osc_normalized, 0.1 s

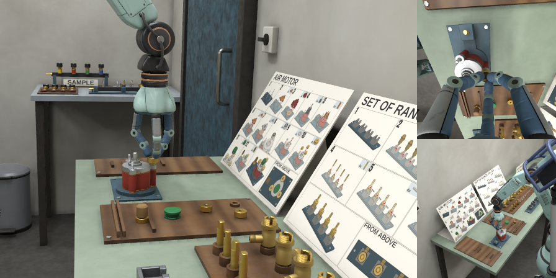R 402 28 89, 1 0 -100, 83 -55 1, 7, tips 0 -13 147, 9 4 146, -7 9 146. Base. Camera 225 -1052 364, 27 94 -22, 96 -26 4

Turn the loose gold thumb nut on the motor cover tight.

[0.000, 0.000, 0.000, 0.000, 0.000, 0.000, 0.71, 0.000, -0.038, 0.000, 0.037, 0.016, 0.000, -0.042, 0.007, 0.001, 0.000, 0.000, 0.000]
